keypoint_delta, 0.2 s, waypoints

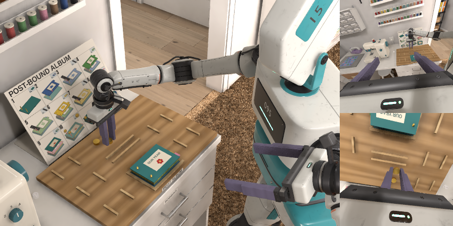R -225 1195 1209, 0 100 0, -58 0 -82, 24. L 162 798 720, -78 37 50, 56 6 83, 128. Base. Camera 1279, -1 66 75, 100 1 0

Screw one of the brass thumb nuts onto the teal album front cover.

R540480460477500497523500503 L500500499 B500500500
